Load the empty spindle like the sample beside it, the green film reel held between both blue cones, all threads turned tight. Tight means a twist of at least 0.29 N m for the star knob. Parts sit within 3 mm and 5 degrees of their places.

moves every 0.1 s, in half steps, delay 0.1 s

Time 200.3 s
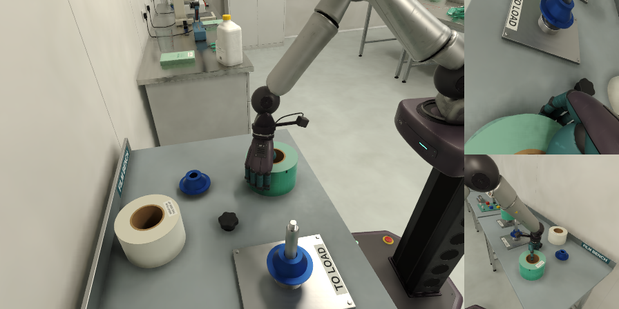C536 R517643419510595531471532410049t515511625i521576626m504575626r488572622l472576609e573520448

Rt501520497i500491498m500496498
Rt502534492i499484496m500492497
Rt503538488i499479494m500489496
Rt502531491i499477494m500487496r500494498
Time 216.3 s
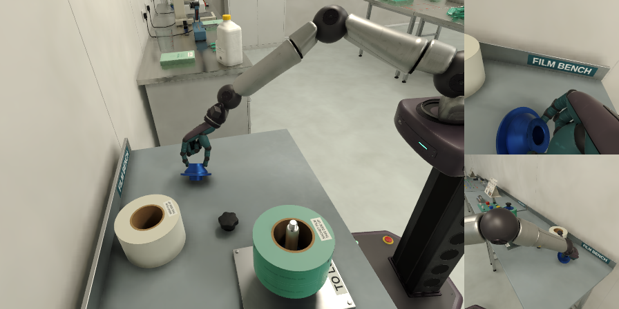C536 R462642441496588453400501509027t514518624i514575625m506545562r490542556l478542551e570556477

R503498537464500505500
R505502534478500503500
R504506532
R504510532
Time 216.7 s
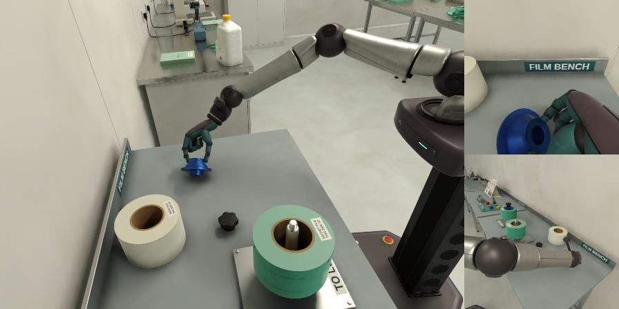C536 R462642447494577437400500509027t513518624i514575625m506545562r490542556l478542551e574567485

R505514534498500501500
R505520536
R507526535
R506528532
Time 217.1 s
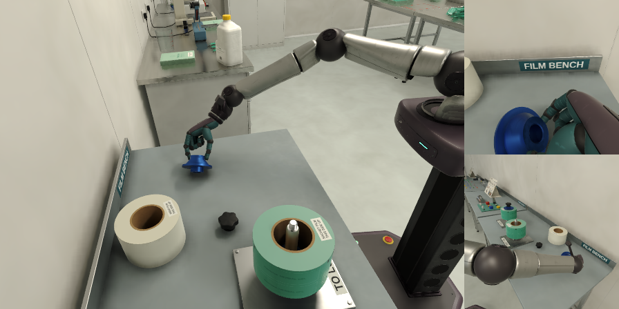C536 R463643452494576436400500509025t515519624i515573625m506545562r490542556l478542551e575570486

R506528525
R504528520t502534488i505468488r500501500
R504524511t502517494i502486495
R503520510i502485494
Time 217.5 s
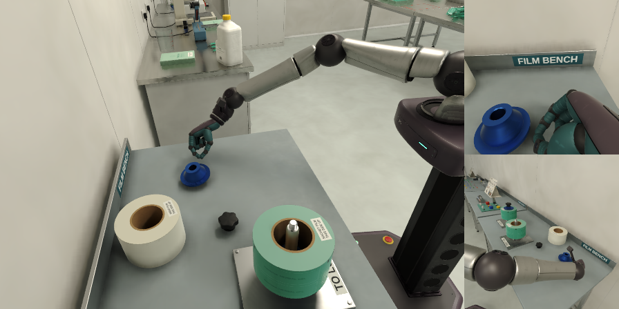C536 R463648456494576436400500509000t515541619i519550619m506545562r490542556l478542551e575575487

Rt500492505i496512506m500499512r500498510l501497509
Rt500494505i496510505
Rt500497504i498507504r500498508
Rt500502501i499499501
